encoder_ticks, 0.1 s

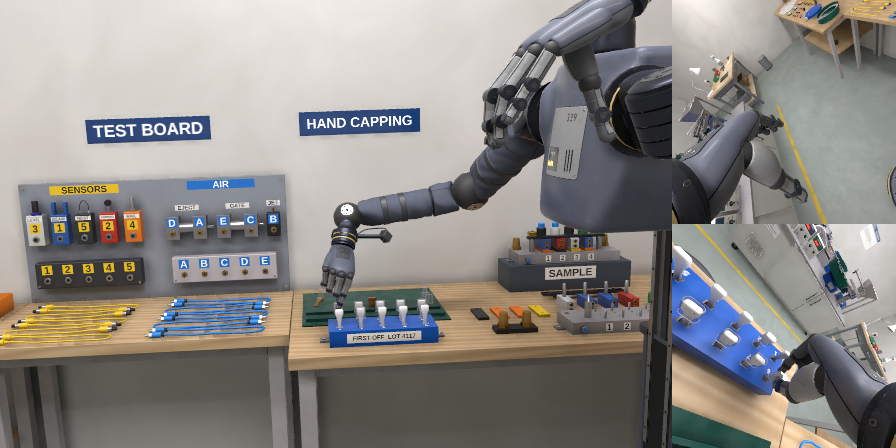R joints 17 55 -21 75 98 -72 -103, 486 -406 78, 24 1 -97, 3 100 2, 1, tips 16 35 125, 16 57 126, 6 45 63, -10 43 56, -22 42 50. L joints 68 122 -30 139 112 -74 29, 291 365 485, 0 0 -100, -100 0 0, 96, tips 15 12 123, 21 -106 124, 4 -106 125, -13 -107 122, -28 -104 102. Torso joints 807. Base. Camera 539 986 505, -4 -99 -17, -100 4 -4
2245,2678,1808,2904,3166,1230,874,1,16,35,125,16,57,126,6,45,63,-10,43,56,-22,42,50,2822,3435,1711,3629,3326,1211,2381,96,15,12,123,21,-106,124,4,-106,125,-13,-107,122,-28,-104,102,807,0,0,2048

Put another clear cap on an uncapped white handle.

2245,2677,1807,2903,3166,1230,874,3,16,33,125,16,59,126,6,45,63,-10,42,56,-21,41,51,2822,3435,1712,3629,3326,1211,2381,96,15,12,123,21,-106,124,4,-106,125,-13,-107,122,-28,-104,102,807,0,0,2048
